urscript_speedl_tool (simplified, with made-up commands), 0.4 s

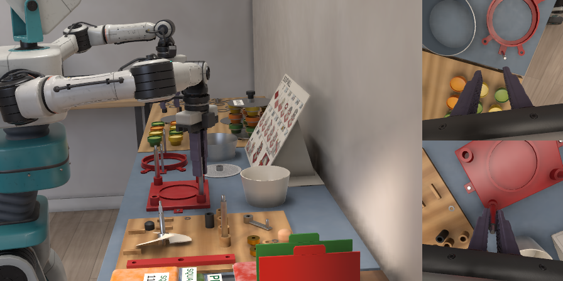R -51 471 1474, 0 100 0, 54 0 84, 13. L -161 393 1993, 0 100 0, -89 0 -45, 40. Base. Camera 571, -1 26 97, 100 4 0

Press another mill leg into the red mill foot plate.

right: speedl(in_tool([-0.001, -0.001, 0.024, 0.00, 0.00, 0.00]), a=5)
right: rq_move(255)
left: speedl(in_tool([0.000, 0.000, 0.000, 0.00, 0.00, 0.00]), a=5)
left: rq_move(175)
set_base([0.000, 0.000, 0.000])
